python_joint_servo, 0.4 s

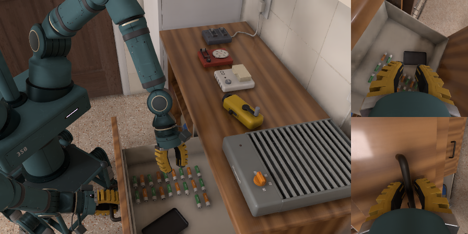R joints 19 67 2 123 130 62 62, 501 -63 100, 66 66 -34, -24 -24 -94, 22. L joints -12 46 -11 104 37 8 120, 631 74 227, 42 -31 -85, -46 -88 10, 27. Torso joints 13. Camera 936 -396 944, -39 62 -68, 85 53 0
right.servo_j([0.340, 1.175, 0.032, 2.149, 2.262, 1.077, 1.089])
right.gripper.move(0.022)
left.servo_j([-0.211, 0.797, -0.186, 1.809, 0.644, 0.142, 2.102])
left.gripper.move(0.027)
torso.move(0.013)

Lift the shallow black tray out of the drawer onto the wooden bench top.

right.servo_j([0.340, 1.175, 0.032, 2.149, 2.261, 1.076, 1.090])
right.gripper.move(0.020)
left.servo_j([-0.093, 1.037, -0.087, 1.643, 0.676, 0.045, 2.059])
left.gripper.move(0.025)
